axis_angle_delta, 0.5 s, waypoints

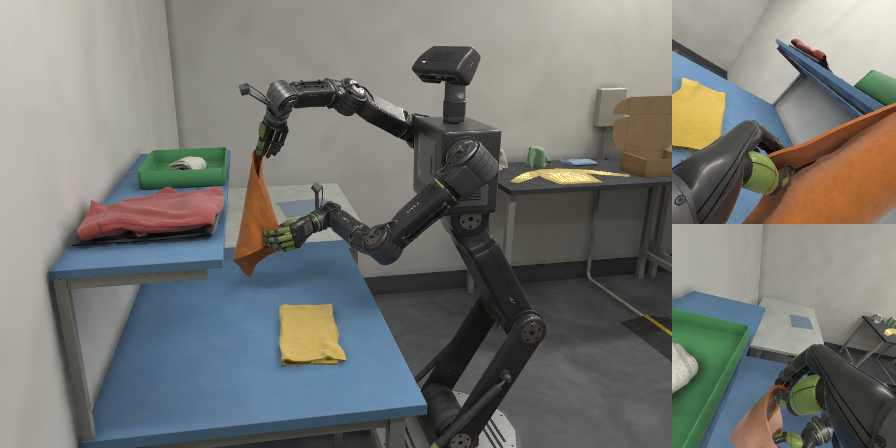R 586 -55 1242, 38 -13 -92, -22 -97 5, 1, tips 14 38 125, 21 55 126, 4 54 125, -12 49 122, -27 51 109. L 578 -6 1006, 98 -9 -17, -9 -100 0, 0, tips 15 -39 123, 21 -54 125, 4 -53 124, -13 -50 122, -27 -52 109. Base. Camera 624 1635 1574, -14 -94 -31, -99 16 -1

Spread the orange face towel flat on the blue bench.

right position: 0.0 0.0 0.0; gripper: 0.0; thumb: 0.1 0.2 0.0; index: 0.0 -0.1 0.0; middle: 0.0 0.0 0.0; ring: 0.0 0.0 0.0; little: 0.0 0.0 0.0
left position: 0.0 0.0 0.0; thumb: 0.0 -0.1 0.0; index: 0.0 0.3 -0.1; middle: 0.0 -0.1 0.1; ring: 0.0 0.1 0.0; little: 0.0 0.0 0.0
base: 0.0 0.0 0.0
